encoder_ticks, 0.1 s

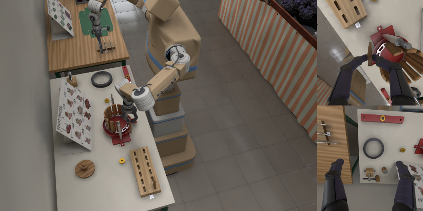R joints 119 45 -128 106 -68 14 58, 380 -350 314, 0 0 -100, 0 100 0, 126, tips 0 -74 146, 0 74 147. L joints 87 39 -113 115 -69 -12 -41, 316 266 186, 0 1 -100, 91 -42 0, 4, tips 0 10 146, 0 -11 146. Torso joints 659. Base. Camera 456 1266 1537, -20 -61 -77, -96 29 1
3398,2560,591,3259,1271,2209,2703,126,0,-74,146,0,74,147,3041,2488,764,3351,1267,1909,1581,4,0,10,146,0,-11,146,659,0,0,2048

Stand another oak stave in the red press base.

3398,2561,591,3260,1271,2208,2703,126,0,-74,146,0,74,147,3034,2380,785,3313,1256,1923,1616,0,0,-2,140,0,8,137,659,0,0,2048
